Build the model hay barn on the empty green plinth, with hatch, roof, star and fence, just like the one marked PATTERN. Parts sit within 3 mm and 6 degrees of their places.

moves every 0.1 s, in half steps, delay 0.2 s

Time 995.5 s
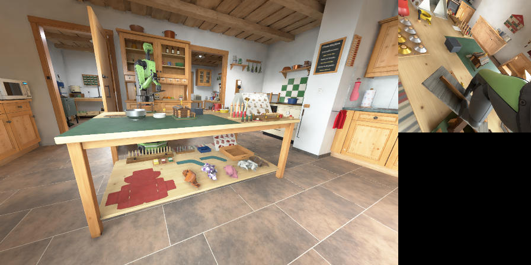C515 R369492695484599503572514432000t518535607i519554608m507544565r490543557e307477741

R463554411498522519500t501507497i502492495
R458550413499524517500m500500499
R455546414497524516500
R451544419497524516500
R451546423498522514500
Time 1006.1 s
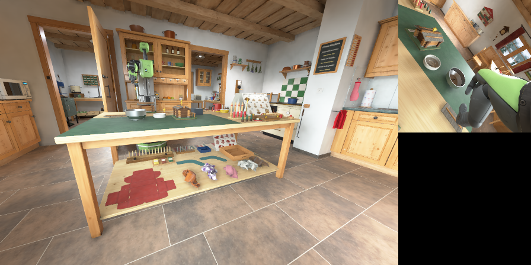C515 R323473616480597485556499417015t517526607i517567608m507544574r490540566e291445705

B563497449
B554497456
B544498464
B532499474
B519499485
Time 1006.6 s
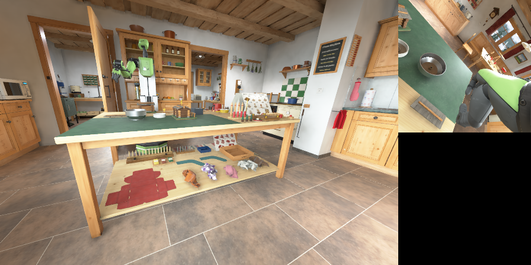C515 R301474584478597490541499409015t517526607i517567608m507544574r490540566e285445678

R510500498
hold
hold
R505502494
hold
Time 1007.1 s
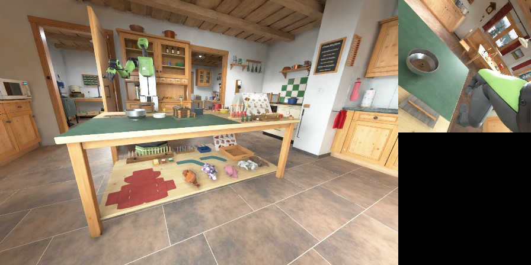C515 R296474579478597490537499407015t517526607i517567608m507544574r490540566e282445670

hold
hold
hold
R510492493500500500500
R513478491
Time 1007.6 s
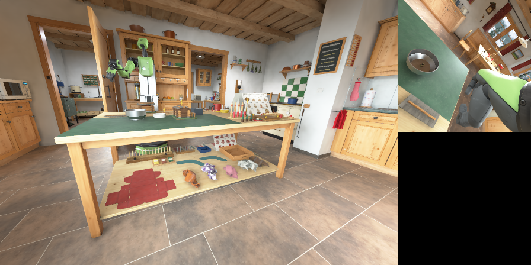C515 R296473579478597490537499407015t517526607i517567608m507544574r490540566e282445670

R516460483
R517448477502500501500
R516438474502498501500
R515440476
R513456482
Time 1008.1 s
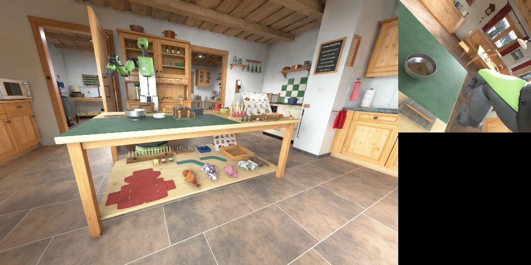C515 R298462576478597490538499408015t517526607i517567608m507544574r490540566e284438666

R511472485
R509488489
hold
hold
R507504490
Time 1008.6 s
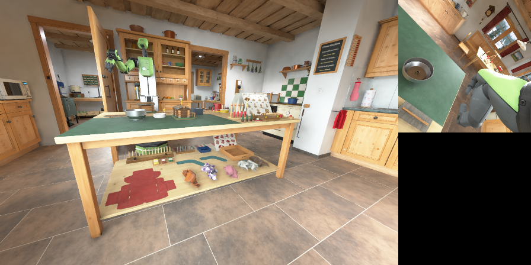C515 R299454575479597490539499408015t517526607i517567608m507544574r490540566e285432664

hold
R507504490
R506510492e498528510
R506520492e498538510
R508528493e498546510
R509536491e498552510
R509544491e498558510
R506552492e497564512
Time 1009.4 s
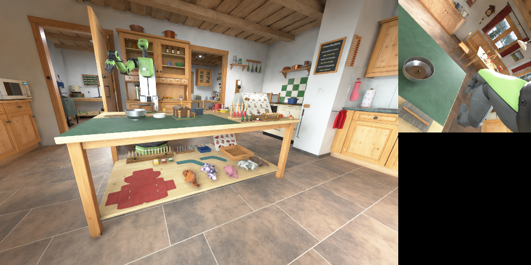C515 R298457575479597490539499408015t517526607i517567608m507544574r490540566e285435664

R506548492e498562510
R507542490e498560510
R509544491500500500500e499560508
R508546493e498562510
R506542492e498560510
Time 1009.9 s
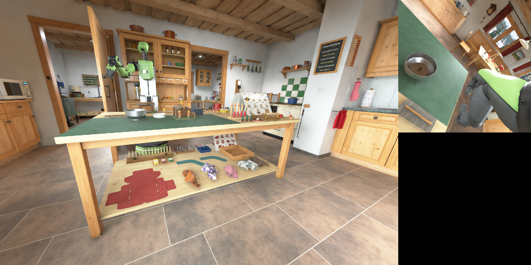C515 R298469575479597490539499408015t517526607i517567608m507544574r490540566e285448664

R506542492e496560509
R506542492e499560508
R506546492e498562510
R506544492e499560508
R506544492e499560508
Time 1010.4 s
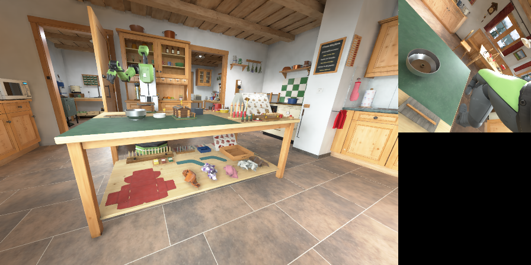C515 R298479575479597491539500408015t517526607i517567608m507544574r490540566e285456664

R506546492e499560508
R506542492e499558508
R508542493e499558508
R508544493e499560508
R508548493e499560508
